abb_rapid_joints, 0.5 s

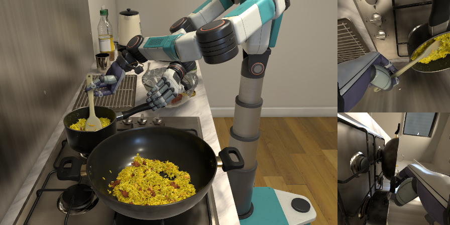R joints 56 -9 -92 82 -4 -32 4, 419 372 1035, 77 37 -52, -31 93 21, 20, tips 15 31 122, 21 66 123, 5 67 123, -12 63 120, -28 66 108. L joints 72 54 -91 101 -156 59 109, 632 317 1063, 88 47 -9, -9 34 94, 3, tips 16 -38 122, 23 -58 122, 6 -55 122, -8 -29 64, -17 -31 56. Torso joints 545. Camera 373 1307 1514, -1 -88 -48, -100 1 0
T_ROB_R: MoveAbsJ [55.7,-8.6,-92.0,82.2,-4.0,-32.1,4.0], vmax, fine, tool0;
T_ROB_R: g_MoveTo 20.4;
T_ROB_R: Set_thumb [14.9,31.0,122.2];
T_ROB_R: Set_index [21.3,66.2,122.8];
T_ROB_R: Set_middle [4.5,66.6,122.6];
T_ROB_R: Set_ring [-12.4,62.9,119.9];
T_ROB_R: Set_little [-27.5,66.3,107.7];
T_ROB_L: MoveAbsJ [71.8,54.3,-91.2,100.6,-156.4,59.1,108.5], vmax, fine, tool0;
T_ROB_L: g_MoveTo 2.8;
T_ROB_L: Set_thumb [15.6,-38.5,121.8];
T_ROB_L: Set_index [22.9,-57.9,121.6];
T_ROB_L: Set_middle [5.8,-54.7,121.9];
T_ROB_L: Set_ring [-7.7,-28.8,63.7];
T_ROB_L: Set_little [-17.1,-30.7,56.0];
Set_torso [544.5];

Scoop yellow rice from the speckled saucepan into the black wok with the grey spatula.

T_ROB_R: MoveAbsJ [55.8,-8.7,-92.1,82.2,-3.8,-32.1,3.9], vmax, fine, tool0;
T_ROB_R: g_MoveTo 5.8;
T_ROB_R: Set_thumb [14.8,54.7,113.0];
T_ROB_R: Set_index [19.7,51.8,118.4];
T_ROB_R: Set_middle [5.0,56.8,119.4];
T_ROB_R: Set_ring [-12.4,63.0,119.9];
T_ROB_R: Set_little [-27.5,66.9,107.6];
T_ROB_L: MoveAbsJ [73.3,48.4,-94.2,98.8,-159.1,69.9,102.8], vmax, fine, tool0;
T_ROB_L: g_MoveTo 0.0;
T_ROB_L: Set_thumb [15.0,-60.5,111.8];
T_ROB_L: Set_index [21.0,-44.7,116.9];
T_ROB_L: Set_middle [5.8,-47.6,118.8];
T_ROB_L: Set_ring [-7.9,-29.0,62.3];
T_ROB_L: Set_little [-16.6,-30.6,56.6];
